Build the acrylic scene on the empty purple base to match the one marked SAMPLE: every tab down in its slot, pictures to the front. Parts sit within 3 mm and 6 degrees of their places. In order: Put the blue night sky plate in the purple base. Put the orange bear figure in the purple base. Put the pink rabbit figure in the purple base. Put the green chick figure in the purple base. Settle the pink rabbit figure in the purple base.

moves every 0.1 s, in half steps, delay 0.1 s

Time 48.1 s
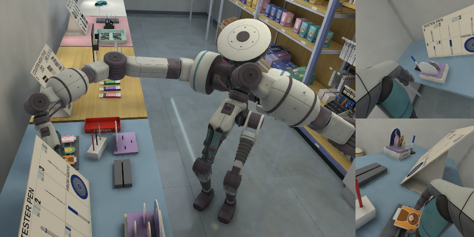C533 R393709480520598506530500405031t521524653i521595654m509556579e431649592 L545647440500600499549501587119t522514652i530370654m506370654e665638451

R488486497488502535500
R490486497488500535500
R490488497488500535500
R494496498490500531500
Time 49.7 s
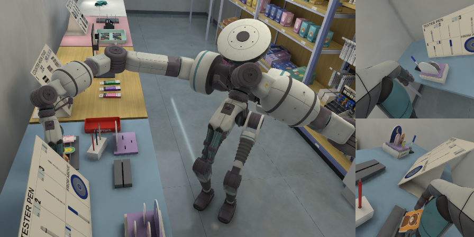C533 R394704480511599503529499404032t521524653i521595654m509556579e430643601 L545647440500600499549501587119t522514652i530370654m506370654e665638451

R504486500505500486500
R498482500504500492500
R496482498t502511499
R496486498
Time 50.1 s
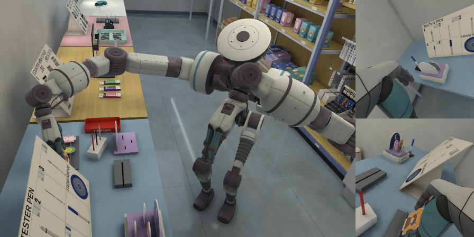C533 R394701481520598506529500404032t521524653i521595654m509556579e431644597 L545647440500600499549501587119t522514652i530370654m506370654e665638451

hold
hold
hold
R502488500t501515497i502486498
R502474502500500502500t501516497i502485498
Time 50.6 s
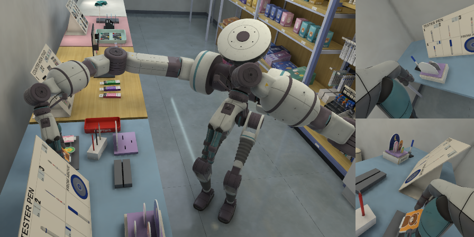C533 R394699481520598506529500404032t522524653i521595654m509556579e431643596 L545647440500600499549501587119t522514652i530370654m506370654e665638451

R506448506498500504500
R513428509498500506500
R523410517497500510500
R533406524497502512500
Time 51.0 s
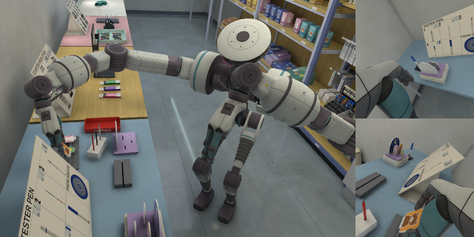C533 R395690482517598505529500404031t522524653i521595654m509556579e431638599 L545647440500600499549501587119t522514652i530370654m506370654e665638451

R544408536497502512500
R552416541497500512500
R561426549497500512500
R569436554497502512500
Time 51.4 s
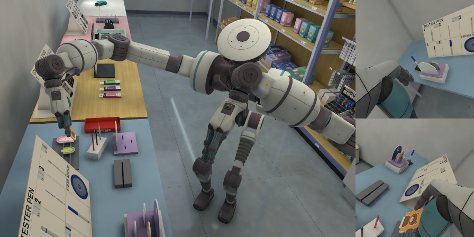C533 R404671488508600502528500404031t522524653i521595654m509556579e431630613 L545647440500600499549501587119t522514652i530370654m506370654e665638451

R575448560497502512500
R579458564497500510500e505508586
R582472566497500510500e504520582
R582486568497500510500e506526580
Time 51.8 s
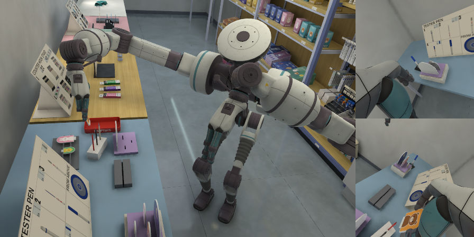C533 R419659500498600499527500404031t522524653i521595654m509556579e432628632 L545647440500600499549501587119t522514652i530370654m506370654e665638451

R582500570499500510500e508530578
R582512570499500512500e508538572
R580528568499502512500
R574544566497502510500
